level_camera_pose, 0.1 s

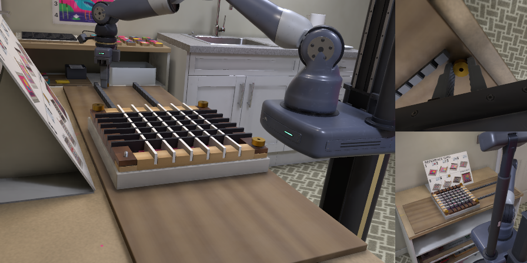R -280 302 1242, -1 100 0, -2 0 100, 23. Base. Camera 329, 3 34 94, 100 -9 0
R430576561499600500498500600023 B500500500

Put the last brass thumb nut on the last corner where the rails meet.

R430574561499600500498500600000
